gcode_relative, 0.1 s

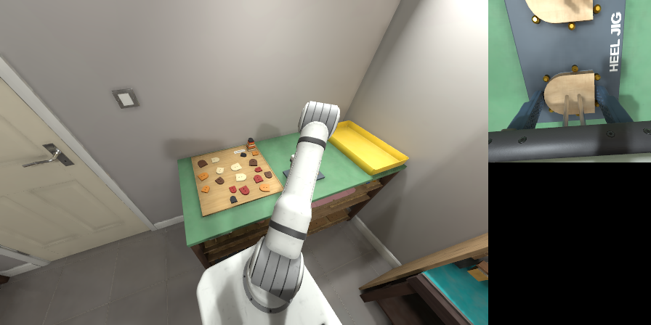R 453 -437 830, 1 0 -100, -100 8 -1, 73. Base. Head -25 45. Camera -3 116 1578, 64 -30 -71, -42 -91 0

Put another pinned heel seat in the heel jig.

G91 G1 X0.0 Y0.0 Z0.0 A0.0 B0.0 C0.0 S75.9
